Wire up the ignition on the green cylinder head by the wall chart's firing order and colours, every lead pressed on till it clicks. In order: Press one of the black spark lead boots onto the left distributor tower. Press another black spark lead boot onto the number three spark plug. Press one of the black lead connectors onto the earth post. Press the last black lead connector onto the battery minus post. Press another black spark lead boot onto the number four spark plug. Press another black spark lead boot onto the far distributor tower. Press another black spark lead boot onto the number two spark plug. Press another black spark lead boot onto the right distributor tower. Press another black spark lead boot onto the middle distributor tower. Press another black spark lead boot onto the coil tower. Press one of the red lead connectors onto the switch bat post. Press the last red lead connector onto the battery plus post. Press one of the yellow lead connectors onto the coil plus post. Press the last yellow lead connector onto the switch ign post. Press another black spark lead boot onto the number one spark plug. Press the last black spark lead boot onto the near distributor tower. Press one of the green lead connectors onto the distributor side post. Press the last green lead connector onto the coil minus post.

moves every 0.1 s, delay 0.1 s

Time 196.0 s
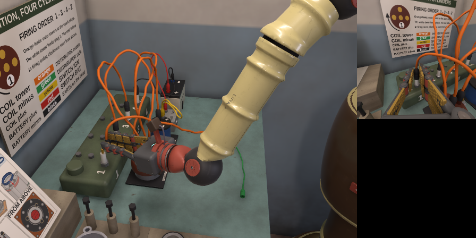C534 R455629415419520555556499583016e571531398

R493499506
R497501503501499501500
R499500501
R501500500
R501498500
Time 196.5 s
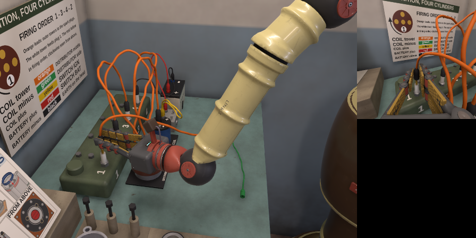C534 R451630418416513552553498585016e569535401

hold
hold
hold
hold
hold
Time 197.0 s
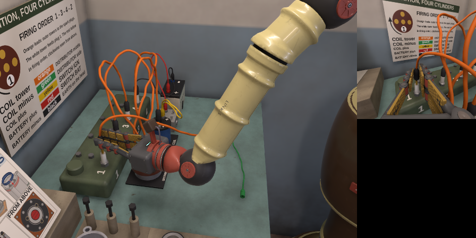C534 R451630418416513552553498585016e568535401

R502497499
hold
hold
hold
hold
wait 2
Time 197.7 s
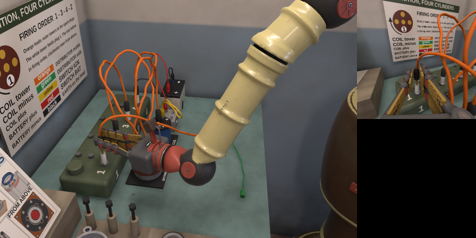C534 R451629418416513552553498585016e569535401

hold
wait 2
R502501500501500500500
R502503500502500500500
R501504500
R501503500
